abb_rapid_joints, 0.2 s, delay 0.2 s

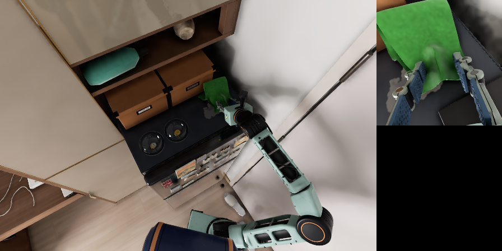R joints 72 44 119 103 -57 53 -155, 559 128 1366, 66 36 -66, 48 -88 0, 49. Torso joints 421. Camera 28 151 2189, 41 12 -90, 26 -97 -1
MoveAbsJ [71.8,43.8,119.0,103.4,-56.5,53.4,-155.5], vmax, fine, tool0;
g_MoveTo 49.0;
Set_torso [420.9];

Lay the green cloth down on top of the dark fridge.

MoveAbsJ [73.2,43.4,124.9,97.8,-53.2,60.7,-158.3], vmax, fine, tool0;
g_MoveTo 75.7;
